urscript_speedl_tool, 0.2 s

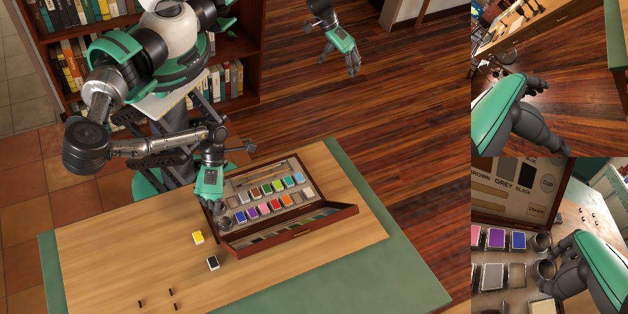R -48 1032 628, 4 100 0, -13 1 -99, 18, tips 15 23 124, 15 68 125, 7 45 63, -10 43 56, -22 42 51. L 337 927 1101, 1 100 0, -82 1 58, 96, tips 15 12 123, 21 -106 124, 4 -106 125, -13 -107 122, -28 -104 102. Base. Camera 1075, 0 79 61, 100 0 0

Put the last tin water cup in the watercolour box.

speedl(in_tool([0.002, 0.001, 0.018, 0.00, 0.00, 0.00]), a=5) # right
rq_move(248) # right
set_thumb([0.000, 0.000, 0.000]) # right
set_index([0.000, 0.000, 0.000]) # right
set_middle([0.000, 0.000, 0.000]) # right
set_ring([0.000, 0.000, 0.000]) # right
set_little([0.000, 0.000, 0.000]) # right
speedl(in_tool([0.000, 0.000, 0.000, 0.00, 0.00, 0.00]), a=5) # left
rq_move(0) # left
set_thumb([0.000, 0.000, 0.000]) # left
set_index([0.000, 0.000, 0.000]) # left
set_middle([0.000, 0.000, 0.000]) # left
set_ring([0.000, 0.000, 0.000]) # left
set_little([0.000, 0.000, 0.000]) # left
set_base([0.000, 0.000, 0.00])
